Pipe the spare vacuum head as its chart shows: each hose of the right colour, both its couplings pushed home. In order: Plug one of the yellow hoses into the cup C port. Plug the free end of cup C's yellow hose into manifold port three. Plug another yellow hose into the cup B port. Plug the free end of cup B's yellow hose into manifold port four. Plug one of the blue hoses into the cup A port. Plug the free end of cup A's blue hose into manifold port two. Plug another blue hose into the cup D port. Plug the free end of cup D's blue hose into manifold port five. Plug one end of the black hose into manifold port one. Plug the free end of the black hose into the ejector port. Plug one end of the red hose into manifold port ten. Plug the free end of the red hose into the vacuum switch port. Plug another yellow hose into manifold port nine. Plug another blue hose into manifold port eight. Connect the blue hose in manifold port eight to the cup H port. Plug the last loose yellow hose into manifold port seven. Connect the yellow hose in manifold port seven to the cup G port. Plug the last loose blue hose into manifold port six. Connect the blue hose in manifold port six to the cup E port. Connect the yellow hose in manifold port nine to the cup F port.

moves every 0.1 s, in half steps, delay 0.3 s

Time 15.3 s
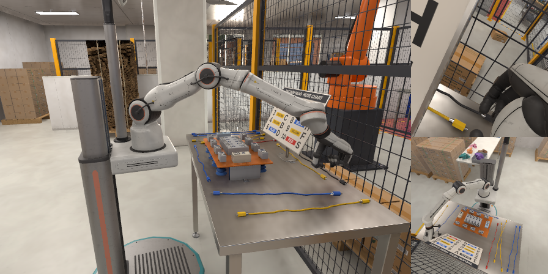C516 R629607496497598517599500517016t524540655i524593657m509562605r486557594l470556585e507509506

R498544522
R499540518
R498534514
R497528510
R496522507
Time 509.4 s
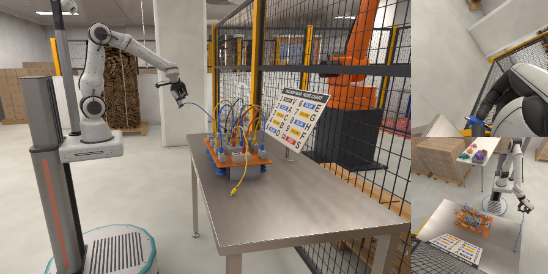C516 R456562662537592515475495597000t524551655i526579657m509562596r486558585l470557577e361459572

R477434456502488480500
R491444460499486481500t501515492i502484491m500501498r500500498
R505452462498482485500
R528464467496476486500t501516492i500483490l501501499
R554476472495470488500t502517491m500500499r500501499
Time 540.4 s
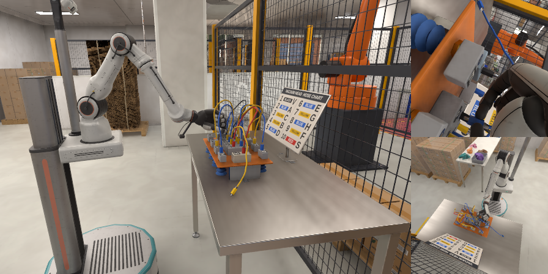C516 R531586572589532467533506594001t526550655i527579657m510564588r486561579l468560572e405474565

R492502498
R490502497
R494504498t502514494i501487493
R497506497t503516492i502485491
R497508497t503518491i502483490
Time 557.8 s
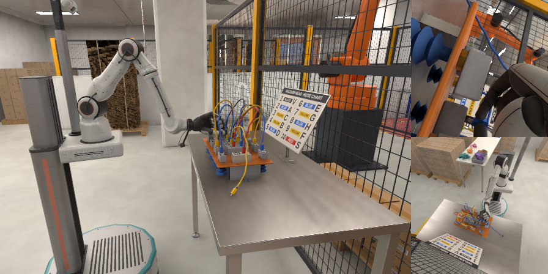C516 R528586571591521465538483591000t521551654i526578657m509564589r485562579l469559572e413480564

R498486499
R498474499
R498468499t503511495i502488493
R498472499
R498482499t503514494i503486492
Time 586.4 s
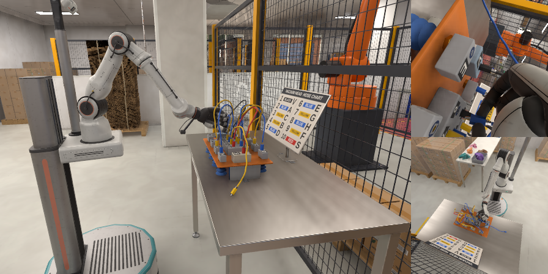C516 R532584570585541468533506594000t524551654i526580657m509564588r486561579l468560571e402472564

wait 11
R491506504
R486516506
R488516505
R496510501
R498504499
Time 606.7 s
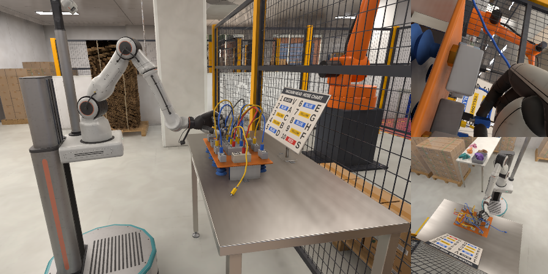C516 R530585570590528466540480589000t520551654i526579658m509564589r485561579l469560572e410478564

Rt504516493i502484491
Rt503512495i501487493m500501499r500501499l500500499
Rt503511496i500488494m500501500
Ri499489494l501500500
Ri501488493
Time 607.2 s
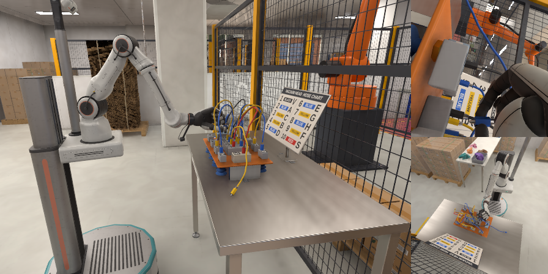C516 R530581570590528466540480589000t519552653i528579658m509564589r485561579l469560572e407476564

hold
hold
hold
hold
R498484499
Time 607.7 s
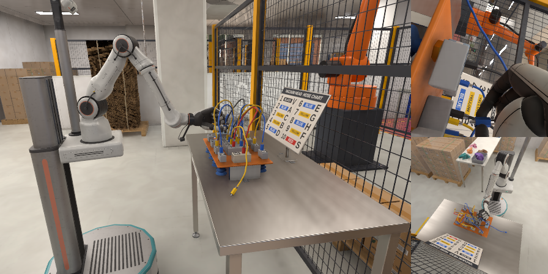C516 R530581570590528466540480589000t518552654i526579658m509565589r485562579l469560572e407476564

R496468501500498500500
R489456503498490501500t504513494i503486492
R482452505493480502500t504515493i503484491
R476446510491474504500t505517492i504482490
R472442517490470505500t505519491i504480488
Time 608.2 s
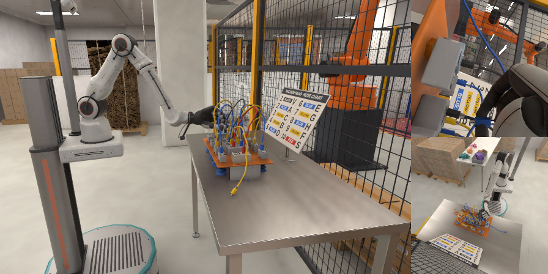C516 R529577570590528467539480590000t518552654i526579658m509565589r485562579l469560572e402473563

R469442520490470507500t506521489i505478486
R470444525488470507500t506523488i505476485
R471446527488470507500t507523488
R470446531487470509500
R470448531485472508500
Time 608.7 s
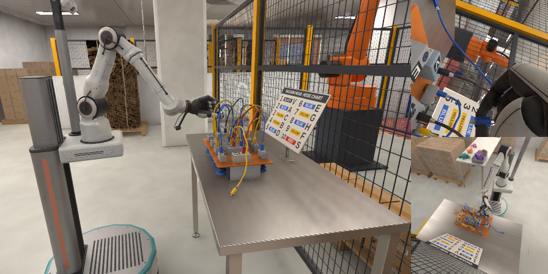C516 R523562576595529488515491598000t518552653i526579658m509565589r485562579l469560572e388465562

R472448533485474508500
R471448535485474508500
R470448537485474510500
R470452537485476510500
R470450539485478510500
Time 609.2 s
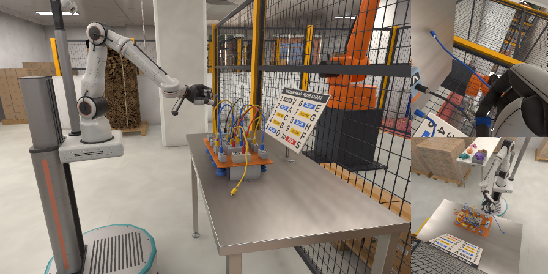C516 R515549586593535509489505599000t518553653i526579658m509565589r485562579l469560572e376461564

R469452541485480508500
R471452544487480509500
R469454543486482511500
R471456544488484511500
R470456547489486509500
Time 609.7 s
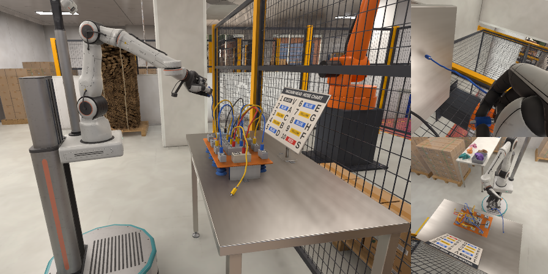C516 R506537597587544521468517593000t517553653i526579658m509565589r485562579l469560572e368460566

R470460547491486510500
R473458548493488510500
R477458550493490510500
R484460554493492510500
R494460557495496511500
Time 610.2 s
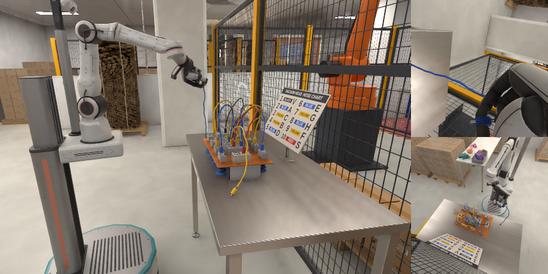C516 R498526610579555528454524585000t517553653i526579658m509565589r485562579l469560572e363459568

R511464555499502510500
R529468550502506509500
R543474546504510507500
R551478540505512506500
R553482534507514506500
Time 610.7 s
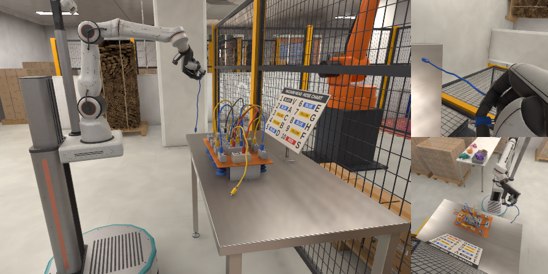C516 R497516625573564526450524583000t517553653i526579658m509565589r485562579l469560572e369460570

R558484531507516504500
R559490527508516502500
R561490526508516500500
R560492524508516500500
R562492522509518498500t509522489
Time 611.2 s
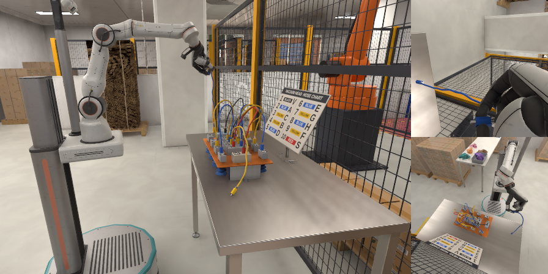C516 R512512635571568519459517590000t517553652i526579658m509565589r485562579l469560572e384464574

R563494518509518498500
R561496518511518499500
R563498518511518497500
R563498518511518497500
R564500517511518497500
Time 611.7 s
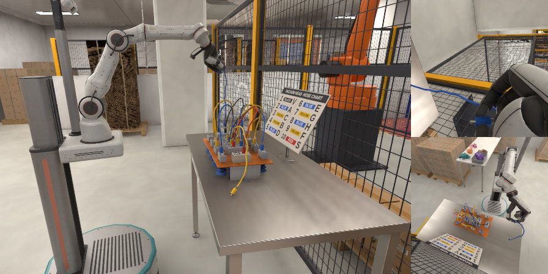C516 R530511641571569512474510596000t518552653i526579658m509565589r485562579l469560572e398471578

R564502517512518495500
R564506515510518495500
R563508514510518495500
R563510514512518493500
R563514512512518493500
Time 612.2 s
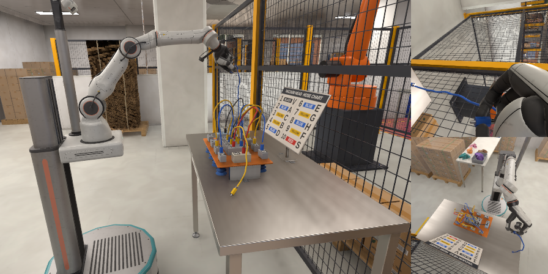C516 R547512647572569506491501600000t518552653i526579658m509565589r485562579l469560572e410480583

R562522510510516493500
R558528509511514491500
R548540506509512492500
R535550502504510495500
R517558499
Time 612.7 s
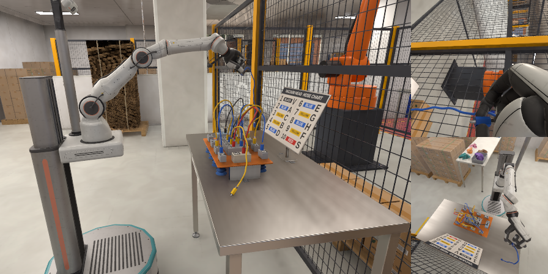C516 R565517651574567500507492599000t518552653i526579658m509565589r485562579l469560572e421492588

R501562498498502499500
R482558499497500503500
R467554505498498506500t508521490i504478486
R455542510500498508500t507517493i503482489m500500499
R447538512501500511500t508519491i504480487
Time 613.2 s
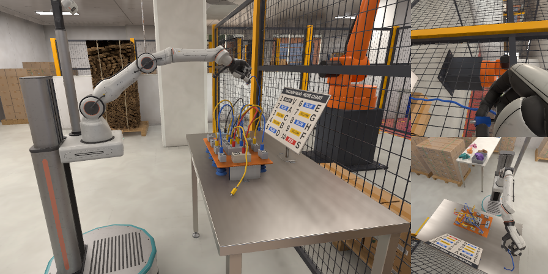C516 R571533652575566496513490599000t518552653i526579658m509565589r485562579l469560572e422494589

R442532512501500511500t508522489i504477485
R442528512501500511500t507523489m500500501
R442526514502498513500
R444522515503498511500
R465512506502500507500
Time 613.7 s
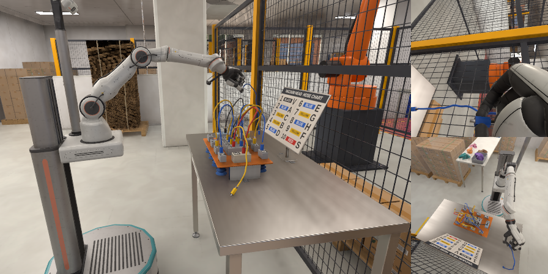C516 R559543655570571497513491599000t520552653i526579658m509565588r485562579l469560572e416487589

R487504500
hold
R501500498499500502500t507519491i504480487m500500499
R499496498499500502500t506515494i503484490m500500498r500501498l500501499
Rt505511496i502488493
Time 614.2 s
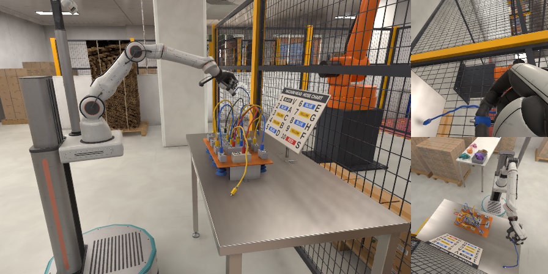C516 R548549658565576499513490599000t519552653i526579658m509565589r485562579l469560572e410482588

Rr500500499
Rt504511496m500500501r500500501l501499501
hold
R499498496
hold
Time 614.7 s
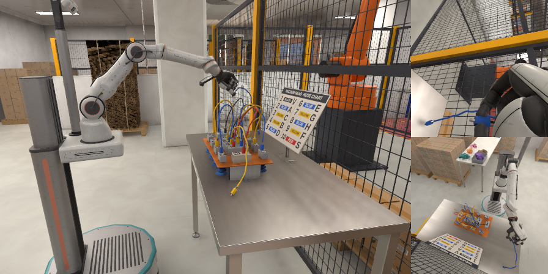C516 R548549658564577499513491599000t521552653i526580658m509565587r486562578l468561571e411482589

hold
hold
hold
hold
R474508505501500504500
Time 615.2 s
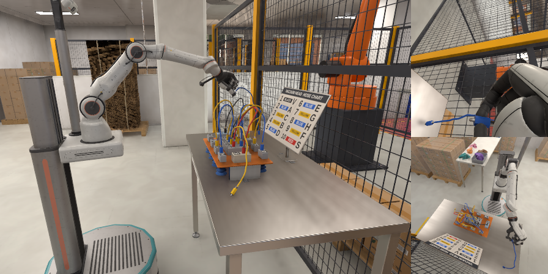C516 R548549657564577499514491599000t521552653i526580658m509565588r486562579l468560572e411482588

R449518512504500509500
R437524515504500509500
R440524514503500511500t503513494i503485491m500499501r500499500
R442528514502500513500t503516493i503482489
R444528515504500516500t503518492i504480488
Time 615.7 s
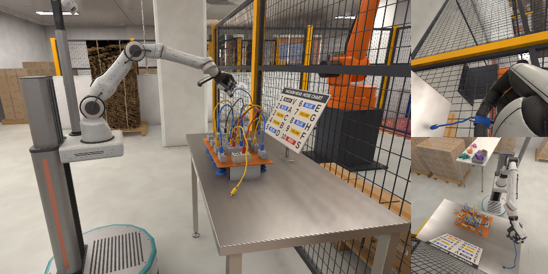C516 R541552659561579500514490598000t521552653i526580658m509565588r486562579l468560572e406478588

R444530515504500516500t505520491i500480487
R446532513504500516500t507520490
R447536512503500518500t509521490i501477485
R451538511503500518500i506476484
R453544511503498520500t508520490i505477485
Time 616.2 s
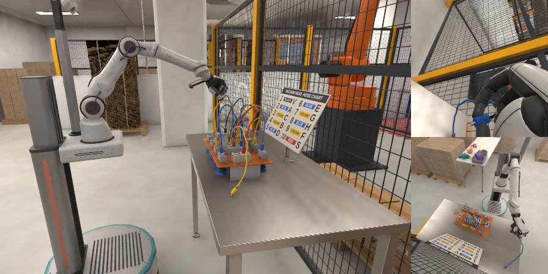C516 R525560664551586502516489598000t517553653i527579658m509564589r486561579l468560572e401475588

R455544510503498520500t508516493i504481488m500501499r499501499
R457546511501500519500t508518492i505479487
R457546511500500521500t507515494i504482489
R458550509502500521500t505512496i503486492
R462552508502500521500t505511496
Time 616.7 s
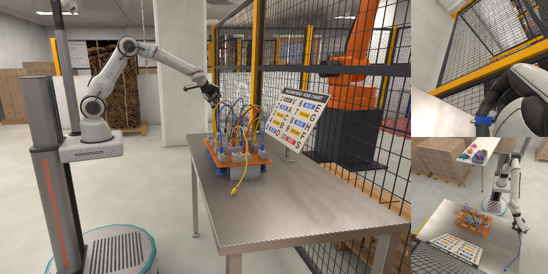C516 R512571667537593504517489598000t518553653i526579658m509564589r486561579l468560572e401475589

R464552508502500523500i503487493
R466552509502500523500t504511496
R467554507502502523500
R469556508502502521500
R471556506502502521500
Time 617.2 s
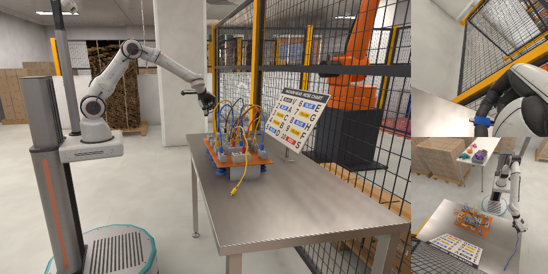C516 R500587670516599505519492598000t520552654i527579658m509565588r485562579l468560572e406480593

R474558505502502523500
R478560504501502525500
R480564503501504525500
R487560500502504523500m500499501
R492556500502504521500
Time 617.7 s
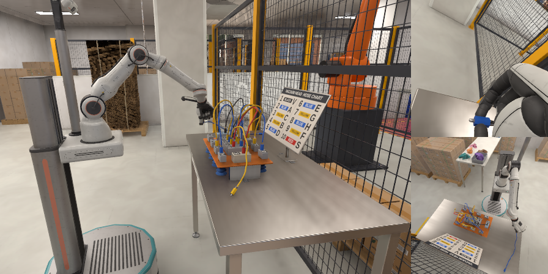C516 R491603673494600505523496597000t520552654i527579658m509565588r485562579l468560572e414488597

R496546499502504513500t504512495i501486492r500500501
R499534498t504515494i502484491
R499524498t505517492i503482489
R499518498t504513494i503486491m500501499r500500499
R499510498501500498500t504511496i501488493
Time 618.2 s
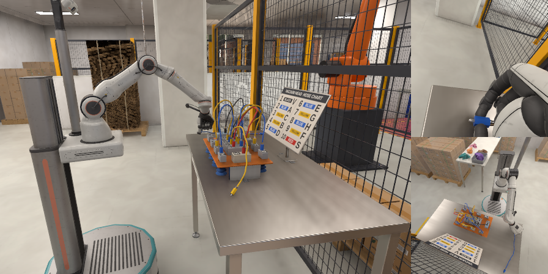C516 R487618673476597506526500597000t520551654i526579658m509564589r485562579l468560572e422499599

hold
hold
hold
hold
hold
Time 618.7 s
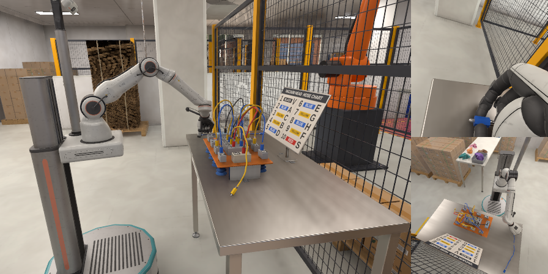C516 R487622673477597506526500597000t520552654i527579658m509565588r486561579l468560572e423500599

Rt502507497i500492496
Rt500502499i500498499
Rt500499500i500501500
Rt501499500i501501500
Rt501498500i501501499
Rt500498500i500502499
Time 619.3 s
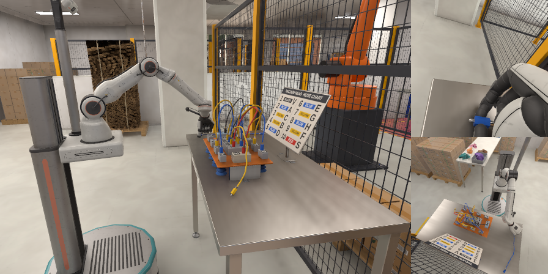C516 R487622673477597506526500597000t520551654i526580658m509565588r486561579l468560572e423500600

Rt501493500i499509499m500499504r500499502l500499502
Rt502488502i497513499m500497510r501495505l501497507
Rt503491501i498509499m500497511r500499507l501498505
Rt503497500m499499510r500499505l501498508
Rt502501499m499500507r499502506l501499506
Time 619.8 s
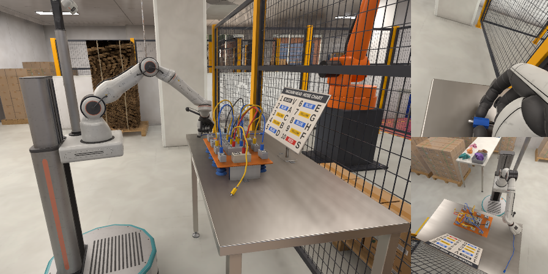C516 R487622673477597506526500597009t521545654i526587658m509564591r486561580l468559573e423500600

Rl501499506
Rm500500503r500500503
Rr500499502
Rr500499502
Rr500499502
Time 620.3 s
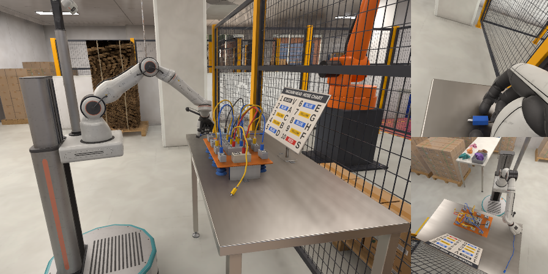C516 R487622673477597506526500597017t524539654i525594657m508561604r485560590l469556584e423500600

R501494498r500499502
R503482497
R508470494r500499501
R511464491
R512462487
R515460484
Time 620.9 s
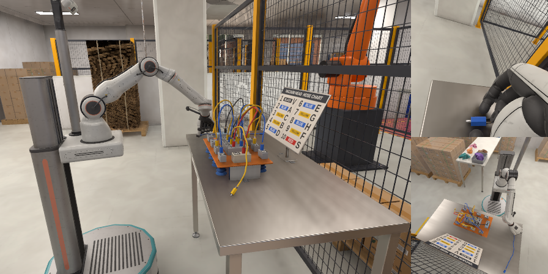C516 R488619673477597507526500597017t524540654i525594657m509561605r486557593l470556584e422499599

R518460482
R518460480
R516466482
R507480490
R501492496
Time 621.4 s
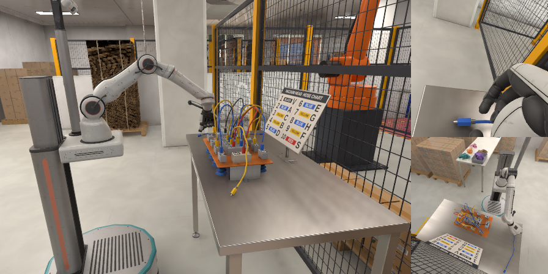C516 R493609669477597507526500597017t524540654i525594657m509561605r486557594l470556584e422496596

hold
hold
R501502498502500507500
R505502497503500511500
R506502495
hold
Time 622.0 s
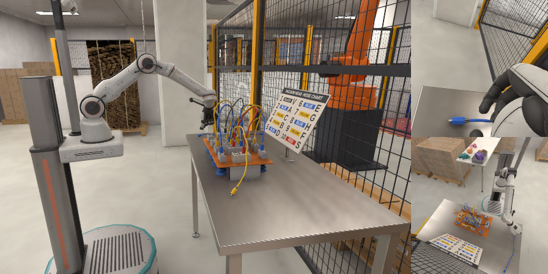C516 R494606668477597506526500597017t524540654i525594657m509561605r486557594l470556584e422496595

hold
hold
R495504503500490500500
R491512508500478500500
R489524518500464500500
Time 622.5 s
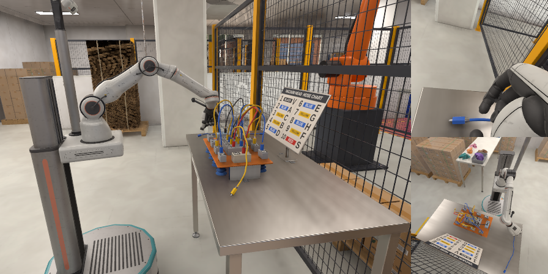C516 R495607668472596508526500597017t524540654i525594657m509561605r486557594l470556584e424499595

R485530523500454500500
R481538522500456500500
R480540519499464502500
R482538513499476502500
R483534508502488501500
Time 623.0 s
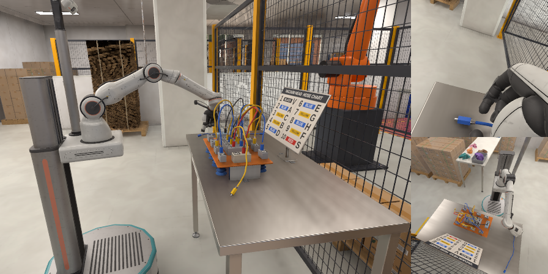C516 R492612672472596499497500600017t524540654i525594657m509561605r486557594l470556584e430514601

R487528502
R492520500500500500500
R496510499
Ri499500500
hold
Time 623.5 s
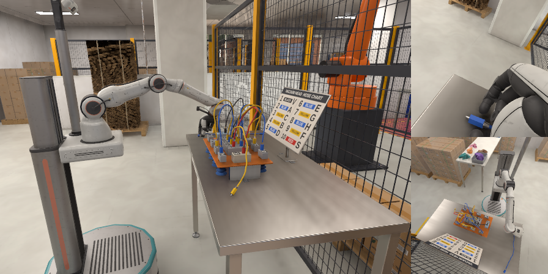C516 R488622674472596495481500598017t524540654i525594657m509561605r486557594l470556584e432522604

hold
Rt500504501i500496501
hold
Rt500504500i500496500
Rt500503500i501495500
hold
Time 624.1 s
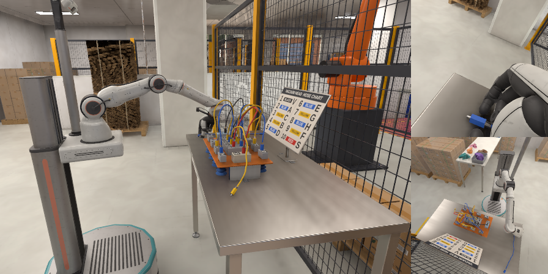C516 R488622675472596495481500598012t524543655i525591656m509561605r486557594l470556584e432523604

Ri501496500
Rt500502500i500496500
R497502497t500503500i500496500
Ri500496501
Rt499503501i500496501
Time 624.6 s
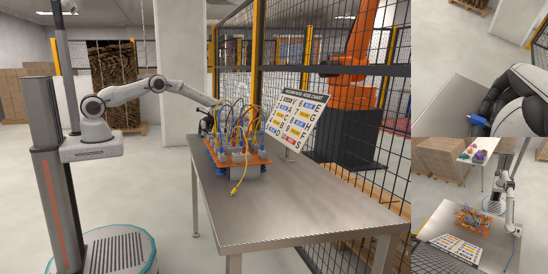C516 R488623674472596495481500598006t525546654i526585656m509561605r486557594l470556584e432523604

Rt499500500i500499500
Rt500502499i500498498m500500497r500501497l501500497
Rt501504498i501496497m500500495r500500496l501501496
Rr500500496
Rt501505499i501495498m500500495r500500496l501501496
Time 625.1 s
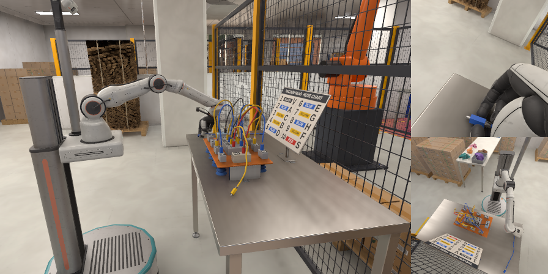C516 R488623675472596495481500598003t525548654i526582656m509561605r486557593l470556584e432523604

Rt500505499m500500496r500500496
Rm500500496r500501496l501501497
Rm500500496r500501496l500501497
Rm500500496r500501496l500501497
R497498497t501511496i501490495m500501496r500501497l500501497
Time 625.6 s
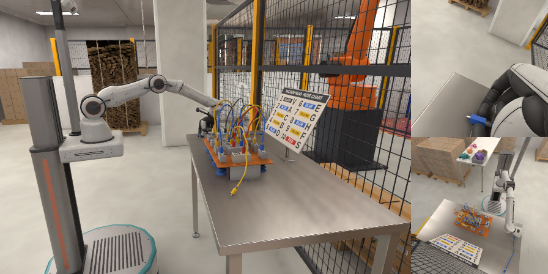C516 R488623674472596494481500598002t525549653i526582656m509562597r486557586l470557578e432523604

R497492497t502518492i503483491r499502498
R499486498t503520491i504481490m500502498r499502498
R498482499t503515494i503485493m500501497r499501497l500501498
R499478498501500498500t502510496i502490495m500501496r500501497l500501497
R497472497501500496500t502509497i501492497m500501497r500502498l500501498
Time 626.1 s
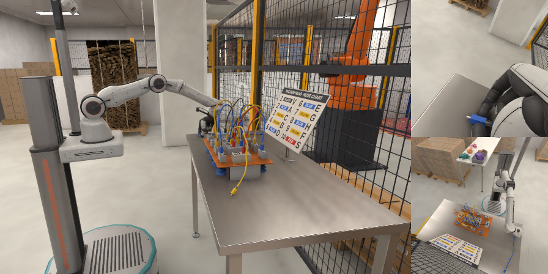C516 R488622674472596494481500598000t524550653i526581655m509563592r486559582l470559574e432522604

R493460496503500490500m500501499
R485442494503500482500t503510496m500500501
R476426491505500476500t503511495i502491495l500500501
R467418486505498474500t503513494i502488494
R461418484503498474500t503517492i503485492
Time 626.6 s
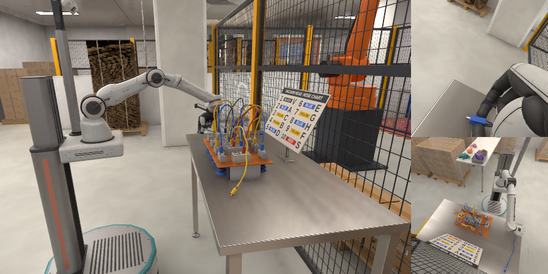C516 R488615674477597496481500598002t524549654i526580656m509564588r486561579l469560571e429515603

R456418481503500474500t503519491i503484491
R450416479505500474500t504521489i504482490
R447416476505500474500t505522488i504482489
R443416475503500474500t505524488i504481490
R439414474503500474500
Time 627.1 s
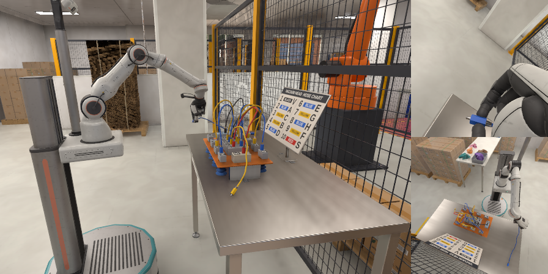C516 R478591670504600501481499598001t523550654i526579655m509564589r486561579l468560572e405479594

R437414473505498474500
R436414471507498475500
R434414470507498475500
R430412467508498473500
R433414466508496473500
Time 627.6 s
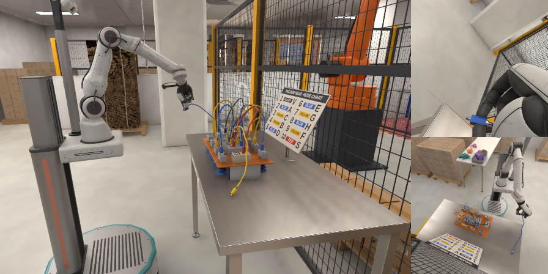C516 R465570664528596506481499598000t523550654i526579654m509564589r486561579l468560572e381464583

R440418464507494475500
R452422465507490477500t507524487i504482491
R466432467504486480500
R484444468499482481500
R507458469496478484500
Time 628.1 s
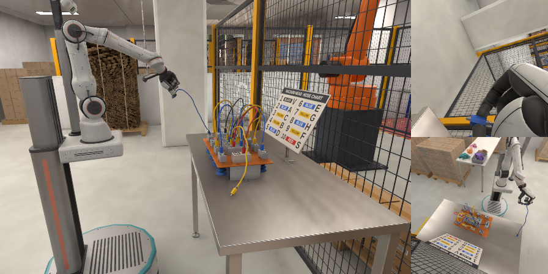C516 R449547656551584516477496597000t523550654i526578654m509564589r486561579l468560572e347459563

R530468469493474488500
R556480466491468489500
R578496462491464489500
R597510451492462491500
R607524441494468492500
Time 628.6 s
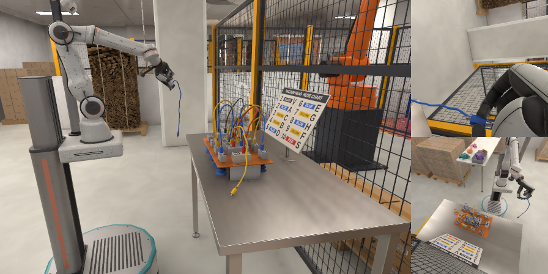C516 R451533647561574529454503589000t523550654i526578655m509564589r486561579l468560572e338461561

R603536434498484491500t507525486i504483492
R592546427502500492500
R580550419506514493500
R571556412508528494500
R564556410509538492500
